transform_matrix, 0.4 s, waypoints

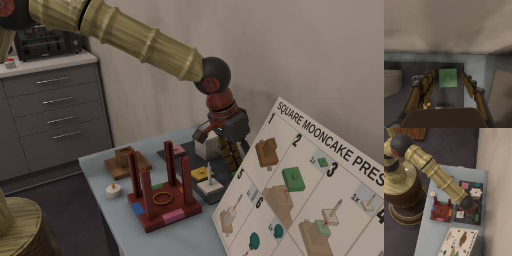R 724 -129 33, 31 9 -95, 28 -96 0, 69. Camera 422 -817 486, 22 89 -41, 96 -27 -7
matrix: 0.908 0.284 0.309 0.724 0.270 -0.959 0.087 -0.129 0.322 0.004 -0.947 0.033; gripper: 0.069

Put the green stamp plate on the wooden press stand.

matrix: 0.908 0.284 0.310 0.723 0.270 -0.959 0.087 -0.129 0.322 0.004 -0.947 0.035
